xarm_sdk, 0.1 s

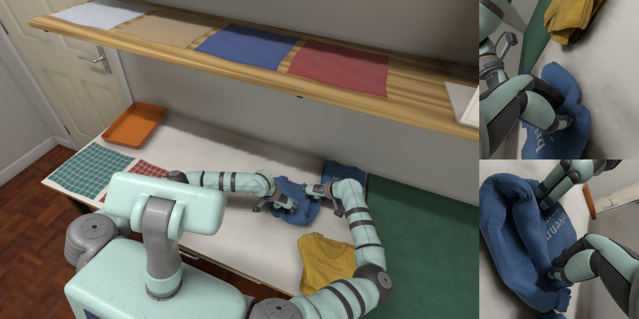R 640 -252 827, 32 5 -94, 0 100 6, 0, tips 12 33 105, 18 42 105, 3 41 105. L 538 -174 821, 21 0 -98, -17 98 -3, 19, tips 13 -24 104, 18 -56 105, 3 -56 105. Base. Camera 4 -168 1641, 64 22 -74, 38 -92 5
right.set_servo_cartesian([640.0, -252.0, 827.0, 176.6, 18.8, 178.8])
right.set_gripper_position(0)
right.move_thumb(12.2, 32.6, 105.2)
right.move_index(18.5, 42.0, 105.5)
right.move_middle(2.8, 40.7, 105.5)
left.set_servo_cartesian([538.0, -173.7, 821.2, -178.0, 11.7, -169.8])
left.set_gripper_position(206)
left.move_thumb(12.6, -24.0, 104.0)
left.move_index(17.9, -55.8, 105.2)
left.move_middle(3.4, -56.4, 105.2)
base.move(0.0, 0.0, 0.0)

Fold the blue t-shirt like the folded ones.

right.set_servo_cartesian([640.4, -257.5, 831.1, 175.5, 18.9, 178.5])
right.move_thumb(19.1, 73.8, 78.0)
right.move_index(13.4, 13.7, 87.6)
right.move_middle(5.1, 26.5, 96.3)
left.set_servo_cartesian([538.1, -173.6, 820.6, -178.1, 11.7, -169.8])
left.set_gripper_position(207)
left.move_thumb(13.0, -24.0, 104.3)
left.move_middle(3.4, -56.3, 104.7)
base.move(-0.2, 0.0, 0.0)
